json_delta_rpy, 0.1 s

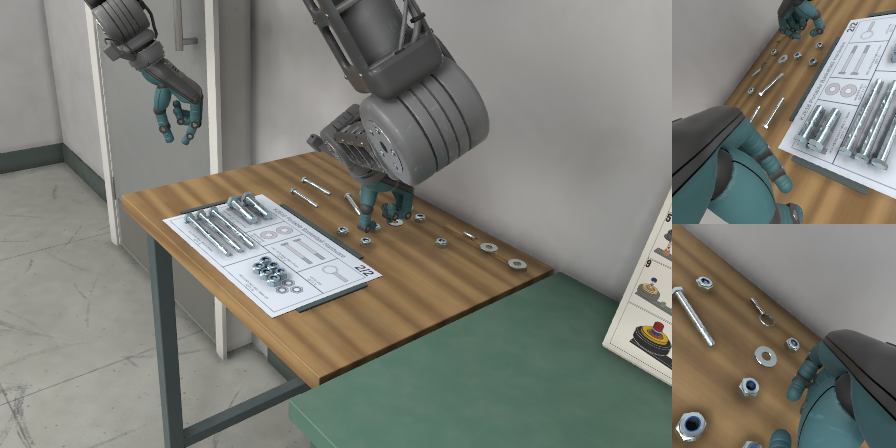R 404 -81 29, -1 0 -100, 99 11 -1, 17, tips 17 25 106, 17 69 107, 7 44 74, -10 41 66. L 182 247 129, -8 5 -100, -84 54 9, 4, tips 15 -33 124, 16 -61 126, 6 -44 74, -10 -40 66. Base. Camera -296 -847 568, 55 70 -46, 80 -59 5

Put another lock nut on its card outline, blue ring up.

{"right": {"position": {"x": 23.0, "y": 1.9, "z": 0.3}, "rotation": {"roll": 0.2, "pitch": -0.4, "yaw": 3.0}, "grip": 0.18}}
